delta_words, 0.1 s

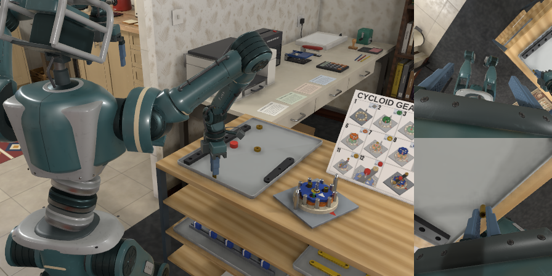R 17 740 1153, 0 100 0, 28 0 -96, 13. L -343 409 1309, 0 100 0, 98 0 -19, 110. Base. Camera 780, -1 47 88, 100 1 0

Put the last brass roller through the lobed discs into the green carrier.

R up 5 tipaway 0 close 13 L right 0 B500500500
